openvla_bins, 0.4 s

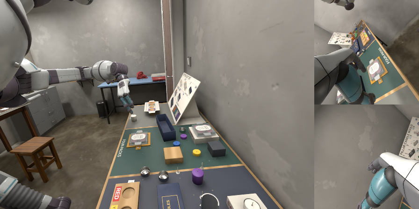R 29 -228 264, 73 -24 63, 67 40 -62, 119, tips 21 -14 152, 30 130 154, 6 130 155. L -151 22 828, 40 86 33, -11 -32 94, 45, tips 21 -13 152, 21 -103 153, 8 -54 93. Camera 438, -8 -94 -34

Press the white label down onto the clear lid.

128 128 128 128 128 128 255 128 128 128 128 128 128 128 128 128 112 87 190 129 118 122 98 129 127 128 128 128 128 128 128 128
